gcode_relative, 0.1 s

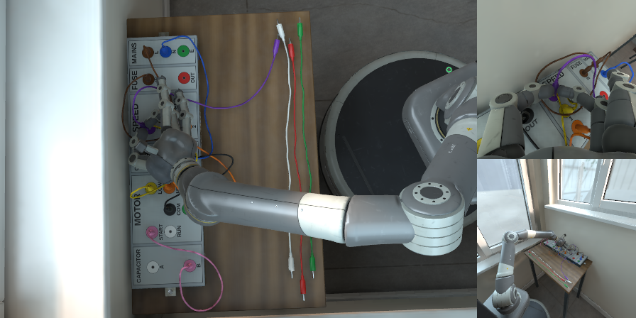R 715 -285 74, 22 -78 -59, -88 -42 22, 4, tips 0 -16 159, 30 100 174, 0 12 161, -30 96 176. Base. Camera 614 12 1373, -4 -11 -99, -90 43 -1

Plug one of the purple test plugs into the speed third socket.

G91 G1 X-1.6 Y1.0 Z-1.0 A0.3 B0.0 C-0.6 S0.0
M100 (middle) 0.0 -1.0 -0.7
